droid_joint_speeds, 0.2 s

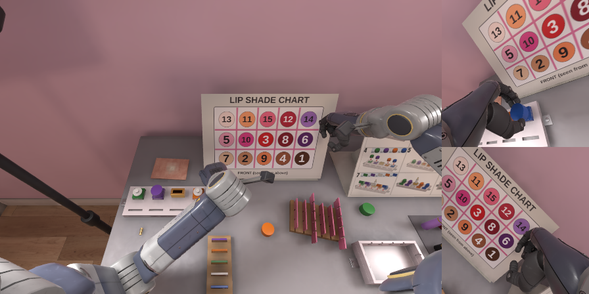R joints 79 75 -85 107 67 -63 16, 482 -311 192, 0 1 -100, 98 20 0, 9, tips 17 30 106, 18 64 108, 7 43 74, -10 40 66, -21 39 60. L joints -19 15 -35 107 -27 -103 60, 388 0 88, 0 -1 -100, -96 -28 0, 30, tips 15 -24 124, 23 -69 125, 6 -69 125, -10 -43 56, -22 -42 51. Torso joints 608. Base. Head 0 53. Camera 107 -1 662, 60 0 -80, 0 -100 0

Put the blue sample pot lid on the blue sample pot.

[0.00, 0.00, 0.00, 0.00, 0.00, 0.00, 0.00, 0.91, 0.000, 0.000, 0.000, 0.000, 0.000, 0.000, 0.000, 0.000, 0.000, 0.000, 0.000, 0.000, 0.000, 0.000, 0.000, 0.09, -0.07, 0.05, -0.05, -0.02, 0.12, -0.05, 0.84, 0.000, 0.000, 0.000, 0.000, 0.000, 0.000, 0.000, 0.000, 0.000, 0.000, 0.000, 0.000, 0.000, 0.000, 0.000, 0.000, 0.000, 0.000, 0.00, 0.00, 0.00]
